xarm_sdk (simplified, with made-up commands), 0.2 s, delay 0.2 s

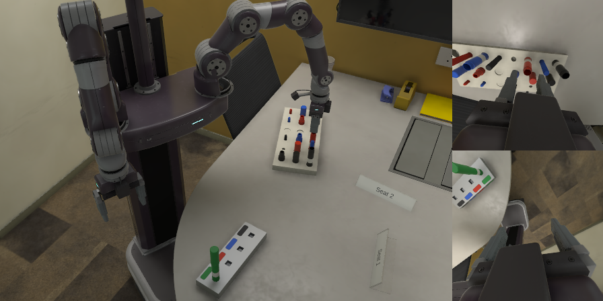R 341 -262 319, 0 0 -100, 0 -100 0, 94. L 193 553 143, 0 1 -100, 64 -77 0, 42. Base. Camera 1148 -443 1184, -64 40 -65, 54 84 -1
right.set_servo_cartesian([341.3, -261.5, 318.6, 179.9, 0.0, 0.0])
right.set_gripper_position(850)
left.set_servo_cartesian([192.7, 553.3, 143.2, -179.8, -0.2, 39.7])
left.set_gripper_position(384)
base.move(0.0, 0.0, 0.0)

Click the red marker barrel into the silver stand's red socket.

right.set_servo_cartesian([341.5, -261.8, 318.4, 179.9, 0.1, 0.0])
left.set_servo_cartesian([191.1, 556.0, 139.7, -179.5, -0.2, 40.4])
base.move(0.0, 0.1, 0.0)
